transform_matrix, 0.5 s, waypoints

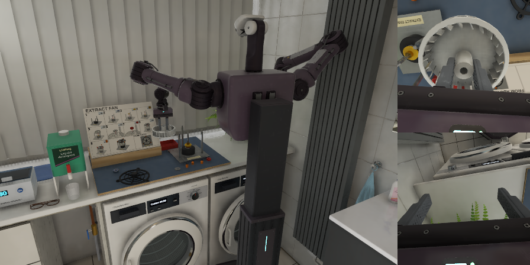R 366 -341 315, 0 0 -100, -9 100 0, 110. L 520 324 228, 0 -1 -100, 3 100 -1, 28. Base. Camera -956 533 739, 90 -26 -34, -28 -96 0
right matrix: -0.996 -0.095 -0.005 0.366 -0.095 0.996 0.002 -0.341 0.004 0.003 -1.000 0.315; gripper: 0.110
left matrix: -1.000 0.028 0.002 0.520 0.028 1.000 -0.007 0.324 -0.002 -0.007 -1.000 0.228; gripper: 0.028
base: 0.000 0.000 0.000

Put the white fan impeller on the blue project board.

right matrix: -0.996 -0.095 -0.005 0.366 -0.095 0.996 0.003 -0.341 0.005 0.004 -1.000 0.315
left matrix: -1.000 0.028 0.003 0.511 0.028 1.000 -0.003 0.357 -0.003 -0.003 -1.000 0.107; gripper: 0.000
